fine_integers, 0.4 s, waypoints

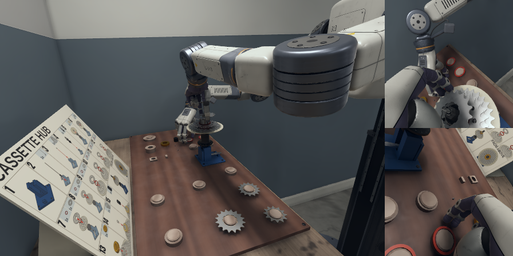R 630 -150 849, 0 1 -100, 42 91 1, 54, tips 15 12 124, 24 81 126, 7 82 126, -10 40 66, -22 39 60. L 538 13 1011, -11 -3 -99, -24 97 -1, 70, tips 15 -3 125, 24 -87 126, 6 -89 125, -11 -42 56, -22 -42 51. Base. Camera 488 693 1210, 13 -93 -34, -99 -13 -5
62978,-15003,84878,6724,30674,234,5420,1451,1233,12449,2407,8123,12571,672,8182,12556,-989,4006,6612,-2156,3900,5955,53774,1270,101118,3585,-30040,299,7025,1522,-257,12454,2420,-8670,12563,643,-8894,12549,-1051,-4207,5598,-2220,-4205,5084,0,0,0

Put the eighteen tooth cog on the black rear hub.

62978,-15001,84886,6724,30671,227,5431,1449,1259,12448,2408,8118,12573,668,8254,12560,-994,4007,6624,-2133,3899,5958,53445,1254,101077,4781,-31564,360,5540,1502,-1076,12541,2305,-8160,12579,645,-8486,12514,-1025,-4193,5621,-2166,-4162,5110,4,-9,-1
